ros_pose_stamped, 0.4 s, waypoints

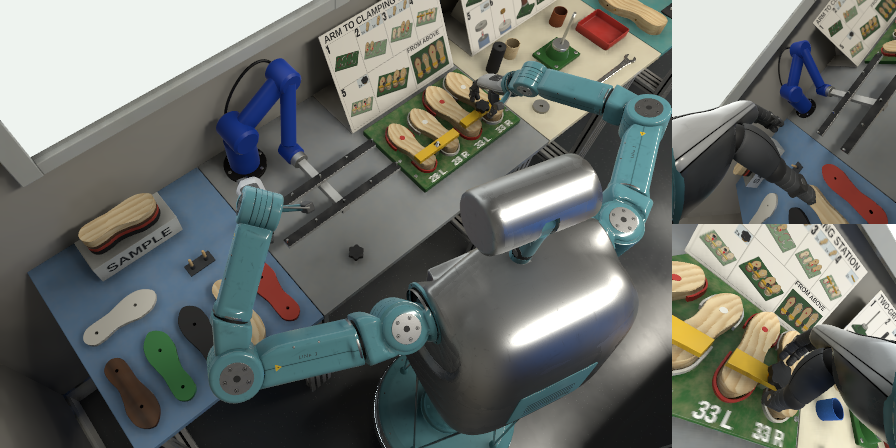R 614 -335 91, 0 0 -100, 100 10 0, 56, tips 15 11 124, 21 83 125, 4 82 125. L 399 389 331, 0 0 -100, -100 0 0, 96, tips 15 12 123, 21 -106 124, 4 -106 125. Base. Camera -197 484 1345, 44 -20 -88, -41 -91 0
right_pose: {position: {x: 0.6143, y: -0.3352, z: 0.0907}, orientation: {x: -0.672, y: -0.741, z: -0.001, w: 0.002}}
right_gripper: {position: 0.0565}
right_thumb: {thumb_x: 0.0150, thumb_y: 0.0110, thumb_z: 0.1244}
right_index: {index_x: 0.0214, index_y: 0.0826, index_z: 0.1255}
right_middle: {middle_x: 0.0037, middle_y: 0.0823, middle_z: 0.1254}
left_pose: {position: {x: 0.3993, y: 0.3892, z: 0.3313}, orientation: {x: 0.707, y: -0.707, z: 0.000, w: 0.000}}
left_gripper: {position: 0.0960}
left_thumb: {thumb_x: 0.0152, thumb_y: 0.0120, thumb_z: 0.1231}
left_index: {index_x: 0.0212, index_y: -0.1057, index_z: 0.1242}
left_middle: {middle_x: 0.0041, middle_y: -0.1062, middle_z: 0.1253}
base: {forward: 0.0000, left: 0.0000, turn_left: 0.000}

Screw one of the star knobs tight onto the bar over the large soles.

right_pose: {position: {x: 0.6155, y: -0.3379, z: 0.0906}, orientation: {x: -0.671, y: -0.741, z: -0.001, w: 0.002}}
right_gripper: {position: 0.0422}
right_thumb: {thumb_x: 0.0151, thumb_y: 0.0180, thumb_z: 0.1245}
right_index: {index_x: 0.0214, index_y: 0.0742, index_z: 0.1255}
right_middle: {middle_x: 0.0037, middle_y: 0.0739, middle_z: 0.1255}
left_pose: {position: {x: 0.3992, y: 0.3895, z: 0.3312}, orientation: {x: 0.707, y: -0.707, z: 0.000, w: 0.000}}
base: {forward: -0.0002, left: -0.0002, turn_left: -0.001}
